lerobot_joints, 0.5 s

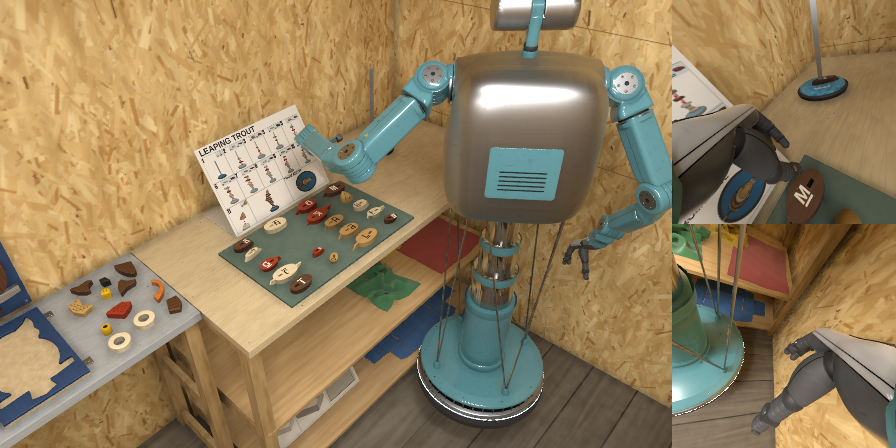R joints -31 28 -18 79 43 -19 -23, 100 -281 638, -28 3 -96, 91 34 -25, 96, tips 15 -12 123, 21 106 124, 4 106 125. L joints -51 36 53 99 92 -53 -19, 204 564 945, 13 -36 -93, -93 -36 0, 16, tips 15 -25 125, 16 -68 125, 6 -44 75. Torso joints 422. Base. Camera -1417 247 1950, 78 15 -61, 16 -99 -5
{"right_j1.pos": -30.7, "right_j2.pos": 27.6, "right_j3.pos": -17.6, "right_j4.pos": 79.3, "right_j5.pos": 43.0, "right_j6.pos": -18.9, "right_j7.pos": -23.3, "right_grip.pos": 100, "right_thumb_x.pos": 15.1, "right_thumb_y.pos": -12.0, "right_thumb_z.pos": 123.1, "right_index_x.pos": 21.2, "right_index_y.pos": 105.6, "right_index_z.pos": 124.2, "right_middle_x.pos": 4.1, "right_middle_y.pos": 106.2, "right_middle_z.pos": 125.3, "left_j1.pos": -50.7, "left_j2.pos": 35.5, "left_j3.pos": 53.4, "left_j4.pos": 98.8, "left_j5.pos": 92.0, "left_j6.pos": -52.7, "left_j7.pos": -18.7, "left_grip.pos": 17, "left_thumb_x.pos": 14.8, "left_thumb_y.pos": -25.1, "left_thumb_z.pos": 124.7, "left_index_x.pos": 15.7, "left_index_y.pos": -68.0, "left_index_z.pos": 124.9, "left_middle_x.pos": 5.9, "left_middle_y.pos": -43.9, "left_middle_z.pos": 74.5, "t1.pos": 421.6, "forward.pos": 0.0, "left.pos": 0.0, "turn_left.pos": 0.0}

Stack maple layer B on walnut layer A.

{"right_j1.pos": -30.6, "right_j2.pos": 27.7, "right_j3.pos": -17.6, "right_j4.pos": 79.3, "right_j5.pos": 43.1, "right_j6.pos": -18.9, "right_j7.pos": -23.4, "right_grip.pos": 100, "right_thumb_x.pos": 15.0, "right_thumb_y.pos": -11.9, "right_thumb_z.pos": 123.1, "right_index_x.pos": 21.2, "right_index_y.pos": 105.6, "right_index_z.pos": 124.3, "right_middle_x.pos": 4.0, "right_middle_y.pos": 106.2, "right_middle_z.pos": 125.3, "left_j1.pos": -50.7, "left_j2.pos": 35.6, "left_j3.pos": 53.3, "left_j4.pos": 98.9, "left_j5.pos": 91.9, "left_j6.pos": -52.7, "left_j7.pos": -18.6, "left_grip.pos": 16, "left_thumb_x.pos": 14.6, "left_thumb_y.pos": -25.3, "left_thumb_z.pos": 124.7, "left_index_x.pos": 15.6, "left_index_y.pos": -67.9, "left_index_z.pos": 124.9, "left_middle_x.pos": 5.9, "left_middle_y.pos": -44.0, "left_middle_z.pos": 74.6, "t1.pos": 421.6, "forward.pos": -43.7, "left.pos": 32.8, "turn_left.pos": 17.0}
